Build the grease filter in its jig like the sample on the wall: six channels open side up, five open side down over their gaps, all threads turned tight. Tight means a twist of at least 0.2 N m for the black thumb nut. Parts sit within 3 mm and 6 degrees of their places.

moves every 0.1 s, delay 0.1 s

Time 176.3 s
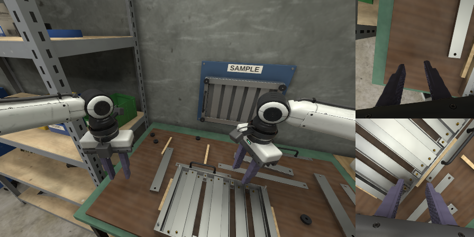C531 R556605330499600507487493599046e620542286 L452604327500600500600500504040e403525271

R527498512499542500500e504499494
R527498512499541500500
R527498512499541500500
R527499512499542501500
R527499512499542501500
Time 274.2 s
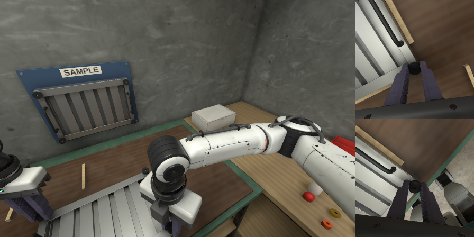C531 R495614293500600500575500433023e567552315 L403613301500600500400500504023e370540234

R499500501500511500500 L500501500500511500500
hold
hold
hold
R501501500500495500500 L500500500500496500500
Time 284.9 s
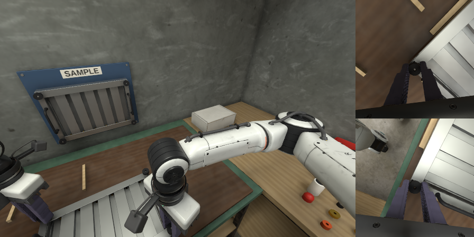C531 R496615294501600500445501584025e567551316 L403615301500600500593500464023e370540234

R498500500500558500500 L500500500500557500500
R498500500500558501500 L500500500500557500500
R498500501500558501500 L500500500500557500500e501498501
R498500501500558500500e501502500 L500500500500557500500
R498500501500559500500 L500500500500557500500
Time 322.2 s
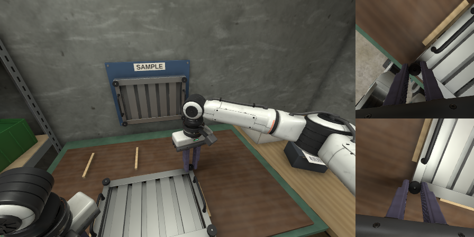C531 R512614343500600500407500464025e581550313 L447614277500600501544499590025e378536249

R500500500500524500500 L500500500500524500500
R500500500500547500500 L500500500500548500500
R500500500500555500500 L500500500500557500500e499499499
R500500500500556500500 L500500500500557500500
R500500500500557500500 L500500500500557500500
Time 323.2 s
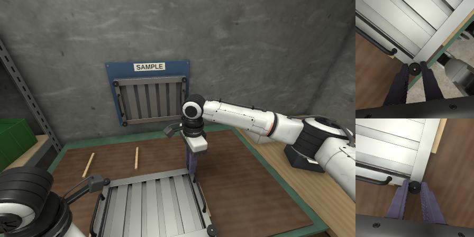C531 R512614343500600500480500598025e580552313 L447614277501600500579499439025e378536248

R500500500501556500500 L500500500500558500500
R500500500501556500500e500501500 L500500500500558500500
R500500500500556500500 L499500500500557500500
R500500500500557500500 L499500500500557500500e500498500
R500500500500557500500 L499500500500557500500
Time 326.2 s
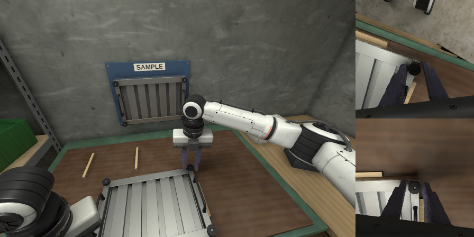C531 R512614343500600500597500523034e580555312 L447615277501600499439500421034e378536249

R500500500500444500500 L500500500500443500500e501499500
R500500500500444500500 L500500500500443500500
R501500500500443500500 L500500500500443500500
R500500500500443500500e501494501 L500500500499442500500e501499501
R500500500500444500500 L500500500500442500500
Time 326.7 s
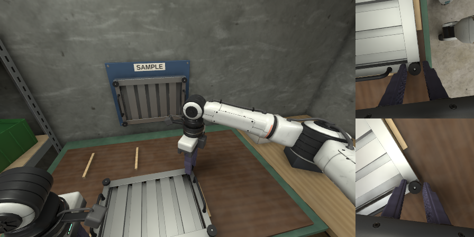C531 R513615343500600500537500593034e580554312 L447615277501600500532499405034e378536248

R500500500500444500500 L500500500500443500500
R500500500500444500500 L500500500499443500500
R500500500501443500500 L500500501499443500500e501498501
R500500500501443500500 L500500500500443500500
R500500500500444500500e499495501 L501500500500443500500
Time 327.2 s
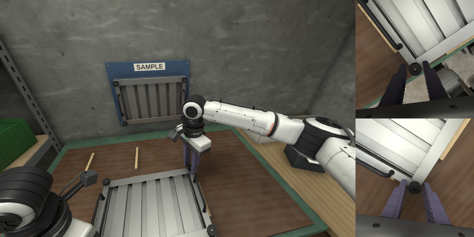C531 R512614343500600500436500577034e581552312 L447614277501600500599499484034e378536248

R500499500500444500500 L500500500500442500500
R500500500500443500500 L500500500500442500500
R500501500500443500500 L500500500500443500500e501499501
R499500500500448500466 L500500500499447500466
R500500500500468500500 L500500500500467500500
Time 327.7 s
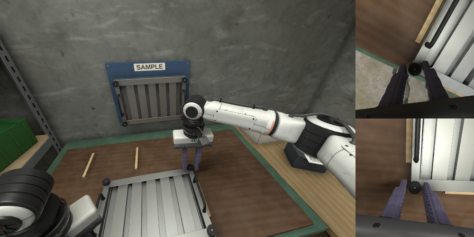C531 R512614343500600500402500482034e581551313 L447614277500600501561499579034e378536249

R500500500500488500500 L500500500500488500500
hold
hold
hold
hold
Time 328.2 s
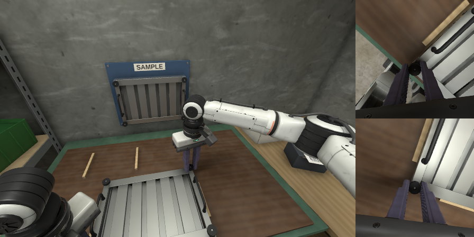C531 R512614343500600500407500463023e581551313 L447614277500600500544500590025e378536249

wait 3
R500500500500524500500e501497500 L500500500500524500500
R500500500500548500500 L500500500500548500500
R500500500500556500500 L500500500500557500500e499497499
R500500500500556500500 L500500500500557500500
R500500500500556500500 L500500500500557500500
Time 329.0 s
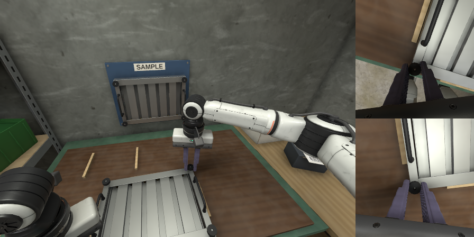C531 R512614343500600500402500519023e581551313 L447614277500600500586500552025e378536249

R500500500500557500500 L500500500500558499500
R500500500500557500500e500501500 L500500500500558499500e499499499
R500500500500557500500 L500500500501557500500
R500500500500557500500 L500500500501557500500
R500500500500556500500 L500500500500557500500e501499501
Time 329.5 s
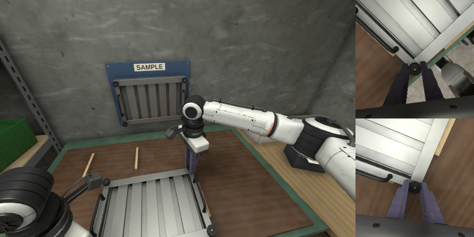C531 R512615343500600500470500595023e580553312 L447615277501600500586499448025e378536248

R500500500500556500500 L500500500500558500500
R500500500500557500500e500501500 L500500500500558500500
R500500500500557500500 L499500500500557500500
R500500500501557500500 L499500500500557500500e501498501
R500500500501556500500 L499500500501557500500
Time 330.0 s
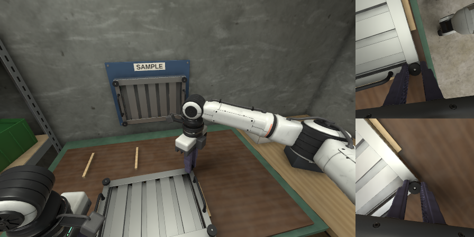C531 R512614343500600500569500572023e580554312 L447614277501600499494499400025e378536249

R500500500500556500500 L499500500501557500500
R500500500500557500500 L499500500500558500500e501499501
R500500500500557500500 L500500500500558500500
R500500500500556500500e499502500 L500500500500557500500
R500500500500556500500 L499500500500557500500
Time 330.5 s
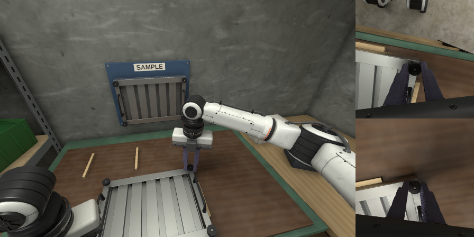C531 R512615343500600500597500474023e580557312 L447615277500600499409500459025e378536249

R500500500500557500500 L499500500500558500500e500498500
R500500500500557500500 L499500500500558500500
R500500500500557500500 L500500500501557500500
R500500500500553500511 L500500500500553500510e500499500
R500500500500533500500e501500500 L500500500500533500500
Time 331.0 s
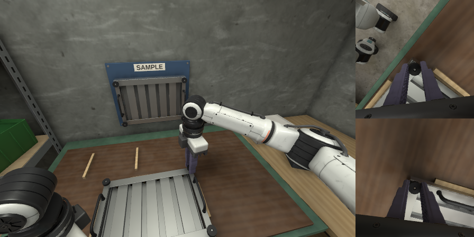C531 R512615343500600500523500403023e579560312 L447615277499600500421500561024e378536249

L499500500500512500500
hold
hold
hold
R500500500500496500500 L501500500500496500500
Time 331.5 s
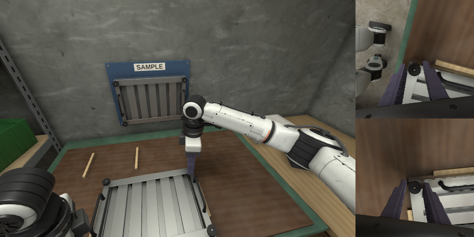C531 R512615343500600500494500400034e579559312 L447615277500600500443500582034e378535249

R500500500500477500500 L501500500500476500500
R500500500500455500500 L500500500500454500500
R500500500500445500500 L500500500500444500500e500499500
R500500500500444500500 L500500500500443500500
R500499500500444500500 L500500500500443500500
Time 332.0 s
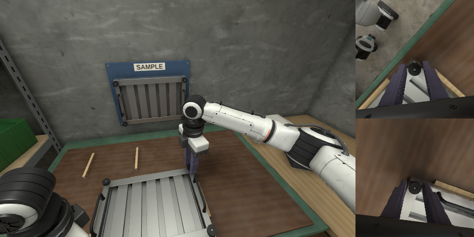C531 R512614343500600500558500418034e580558312 L447614277500600500404500527035e378535249

R500499500500443500500e501493501 L500500500500442500500e500499500
R500500500500443500500 L500500500500442500500
R500500500500444500500 L500500500500443500500
R500501500500444500500 L500500500500443500500e499500499
R500500500500444500500 L500500500500443500500
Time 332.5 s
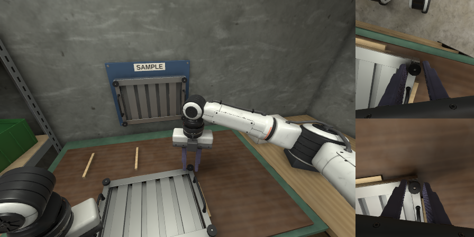C531 R512615343500600500599500511034e580556312 L447615277500600499431500428035e378536249

R500500500500443500500 L500500500500443500500
R500500500500443499500e500494501 L500500500499443500500e499499499
R500500500500444499500 L500500500499442500500
R500499500500444500500 L500500500500442500500
R500500500500444500500 L500500500500443500500e501499500
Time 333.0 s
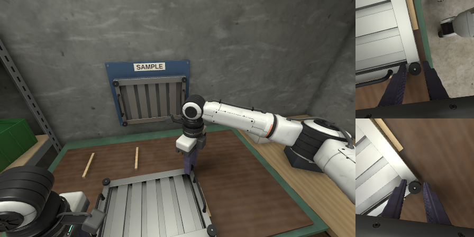C531 R512614343501600500548499588034e580554312 L447615277501600499522499402035e378536249

R500500500500444500500 L500500500500443500500
R500500500500443500500e502495500 L501500500500443500500
R500500500500443500500 L500500500500443500500
R500500500500444500500 L500500500500442500500
R500500500500444500500 L500500500499442500500e499500500
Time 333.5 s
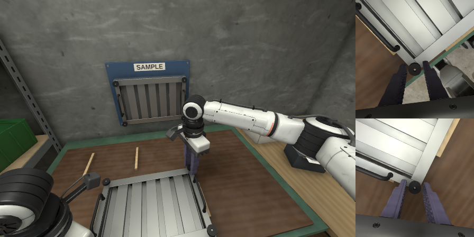C531 R512615343500600500437500578034e581552313 L447615277501600501599500484035e378536248

R500500500500444500500 L500500500499443500500
R500500500500443500500 L500500500500443500500
R500500500500443500500e500495501 L500500500500443500500e500498500
R500500500500448500466 L500500500500446500466
R500500500500468500500 L500500501500466500500
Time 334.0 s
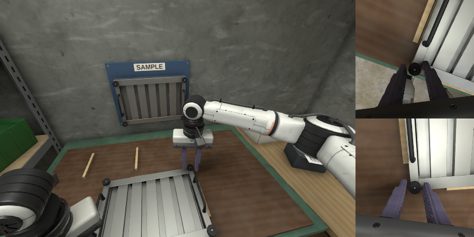C531 R512614343500600500402500483034e581550313 L447615277500600500560500580035e378536249

R500500500500488500500 L500500500
hold
hold
hold
hold
hold
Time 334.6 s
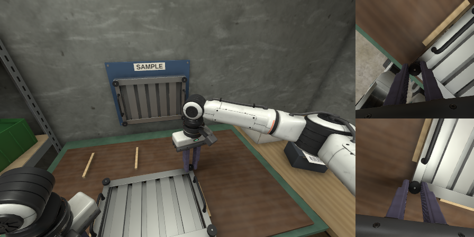C531 R512614343500600500407500464025e581550313 L447614277500600500544500590024e378536249

R500500500500524500500 L500500500500524500500
R500500500500548500500 L500500500500548500500
R500500500500556500500 L500500500500556499500e499497498
R500500500500556500500 L500500500500557499500
R500500500500556500500e500500500 L500500500501557500500
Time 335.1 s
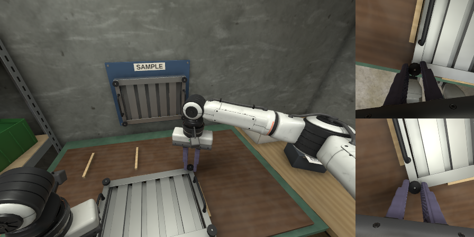C531 R512614343500600500405500530025e581551313 L447615277501600500590499543024e378536249

R500500500500554500500 L500500500501555500500
R500500500500541500500 L500500500500542500500
R500500500500527500500 L500500500500527500500
R500500500500520500500 L500500500500520500500
R500500500500519500500 L500500500500519500500
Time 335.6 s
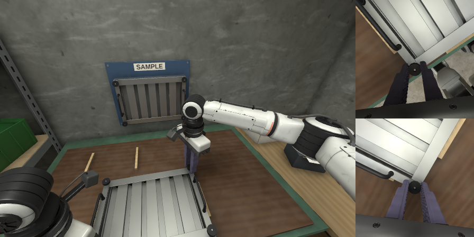C531 R512614343500600500455500590025e581552313 L447615277501600500593499463024e378536248

R500500500500519500500 L500500500500519500500e500497500
R500500500500521500500 L500500500500521500500
R500500500500534500500 L500500500500535500500
R500500500500548500500e500500500 L500500500500549500500
R500500500500555500500 L500500500500556500500
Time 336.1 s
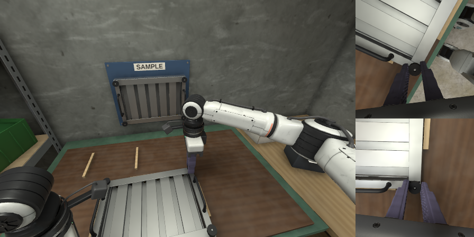C531 R512614343500600500513500599025e580553312 L447615277501600500556499417024e378536249

R500500500500556500500 L499500500500557500500e501497501
R500500500500556500500 L499500500500557500500
R500500500500557500500 L499500500501558500500
R500500500500557500500 L499500500501558500500
R500500500500556500500e500502500 L499500500500557500500e501498501
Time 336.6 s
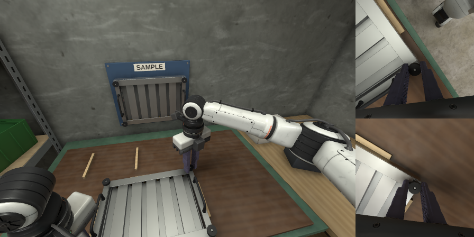C531 R512615343500600500593500537025e580556312 L447615277501600499453500412024e378536249

R500500500500556500500 L499500500500557500500
R500500500500557500500 L499500500500557500500
R500500500500557499500 L500500500500558500500e502498502
R500500500500556499500 L500500500500558500500
R500500500500556500500e500503499 L500500500500557500500
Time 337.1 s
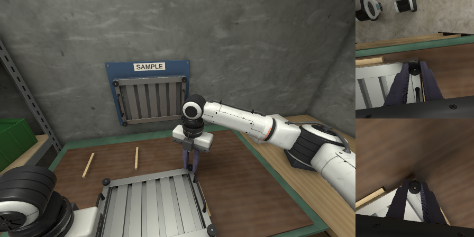C531 R512614343500600500583500445025e580557312 L447615277500600499401500490023e378535249

R500500500500554500500 L499500500501555500500
R500500500500541500500 L499500500501542500500
R500500500500527500500 L499500500500527500500
R500500500500520500500 L499500500500520500500
R500500500500518500500 L499500500500519500500
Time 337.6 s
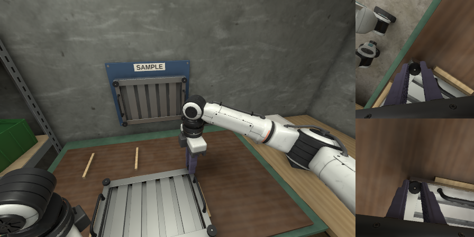C531 R512615343500600500518500402025e579560312 L447615277500600500425500566023e378536249

R500500500500518500500 L499500500500518500500
R500500500500518500510 L499500500500517500511e501496500
R500500500500511500509 L499500500500511500500
hold
hold
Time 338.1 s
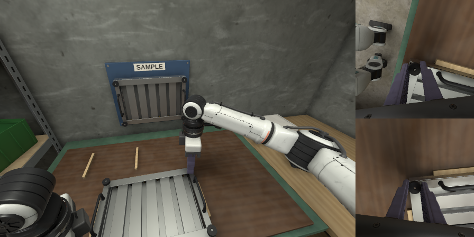C531 R512615343500600500494500400025e579560311 L447615277500600500442500582023e378535249

hold
hold
R500500500500496500500 L500500500500496500500
R500500500500476500500e501495501 L500500500500476500500
R500500500500455500500 L500500500500454500500
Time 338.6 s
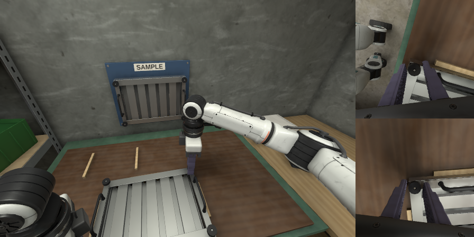C531 R512615343500600500501500400034e579560311 L447615277500600500437500577034e378535249

R500500500500446500500 L500500500500444500500
R500500500500444500500 L500500500500443500500
R500500500500443500500e501493501 L501500500500443500500e501498501
R500500500500446500500 L501500500500445500500
R500500500500460500500 L500500500499458500500
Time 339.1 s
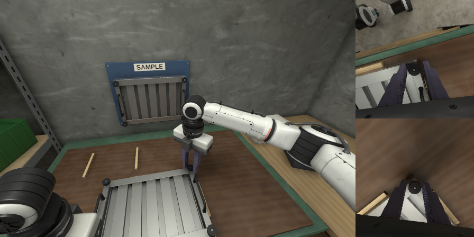C531 R512615343500600500586500449034e580558312 L447615277500600500401500485034e378536249

R500500500500474500500 L500500499499473500500
R500500500500480500500 L500500500500480500500
R500500500500481500500 L500500500500481500500
R500500500500482500500 L500500500500481500500
R500500500500479500500 L500500500500479500500e502498501
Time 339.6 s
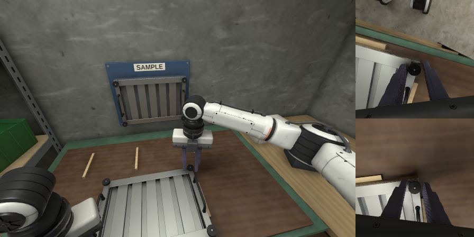C531 R512615343500600500600500499034e580556312 L447615277501600499423500436034e378537249

R500500500500466500500 L500500500500466500500
R500500500500452500500e501493501 L500499500500451500500
R500500500500445500500 L500500500500444500500
R500500500500444500500 L500500500500443500500e501497500
R500500500500444500500 L500500500499443500500
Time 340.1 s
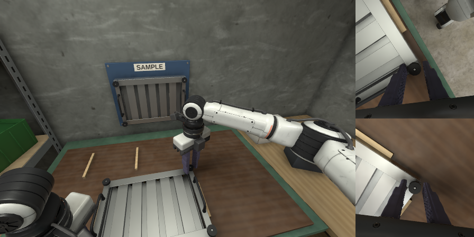C531 R512615343500600500573500568034e580554312 L447615277501600500490500401034e378536249

R500499500500443500500 L500500500499442500500
R500500500500443500500 L500500500499442500500
R500500500500444500500e500494501 L500500500500443500500
R500500500500444500500 L500500500500443500500
R500500501500443500500 L500500500500442500500e500498500
